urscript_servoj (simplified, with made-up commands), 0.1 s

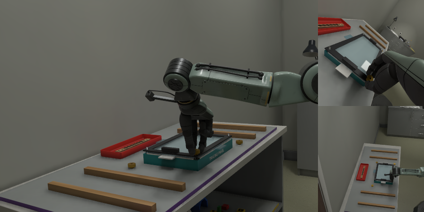R joints 3 21 80 -38 -107 93, 590 -158 81, 0 0 -100, -27 -96 0, 19, tips 19 36 148, 31 73 149, 7 75 150, -13 51 67. Torso joints 709. Base. Camera 451 879 370, 22 -96 -15, -97 -22 -6
servoj([0.0476, 0.3724, 1.4005, -0.6704, -1.8660, 1.6244])
rq_move(213)
set_thumb([0.019, 0.036, 0.148])
set_index([0.031, 0.073, 0.149])
set_middle([0.007, 0.075, 0.150])
set_ring([-0.013, 0.051, 0.067])
set_torso([0.709])
set_base([0.000, 0.000, 0.0000])

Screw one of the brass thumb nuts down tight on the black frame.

servoj([0.0519, 0.2832, 1.5509, -0.6639, -1.7420, 1.3606])
rq_move(199)
set_thumb([0.019, 0.031, 0.148])
set_index([0.031, 0.077, 0.149])
set_middle([0.007, 0.079, 0.150])
set_ring([-0.013, 0.051, 0.069])
